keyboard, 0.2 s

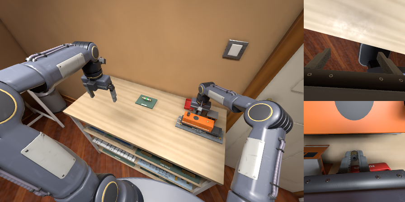R 296 656 509, 0 100 0, -93 0 36, 16. L -235 419 429, 0 100 0, 97 0 -25, 110. Base. Camera 683, 0 72 69, 100 0 0

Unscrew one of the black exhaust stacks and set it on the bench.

R> a1 f9 e3 x7
